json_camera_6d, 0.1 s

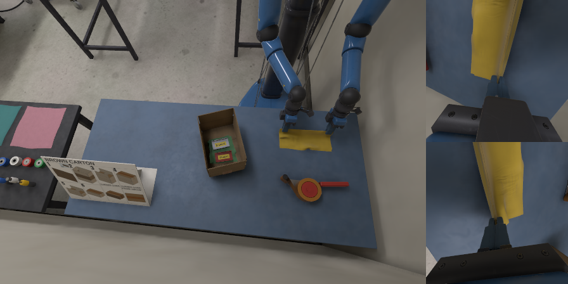R 379 -69 1089, 3 63 78, -9 78 -62, 4. L 598 -54 1070, 3 63 77, 10 -77 63, 3. Base. Camera 1067, -6 -34 -94
{"right": {"position": [0.379, -0.069, 1.089], "rotation": [0.995, 0.055, -0.082, -0.094, 0.775, -0.624], "gripper": 0.004}, "left": {"position": [0.598, -0.054, 1.070], "rotation": [-0.995, -0.056, 0.083, 0.096, -0.773, 0.627], "gripper": 0.003}, "base": [0.000, 0.000, 0.000]}

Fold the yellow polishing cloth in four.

{"right": {"position": [0.379, -0.078, 1.104], "rotation": [0.995, 0.055, -0.082, -0.095, 0.758, -0.646], "gripper": 0.006}, "left": {"position": [0.600, -0.063, 1.085], "rotation": [-0.995, -0.057, 0.082, 0.097, -0.755, 0.648], "gripper": 0.000}, "base": [0.000, 0.000, 0.000]}
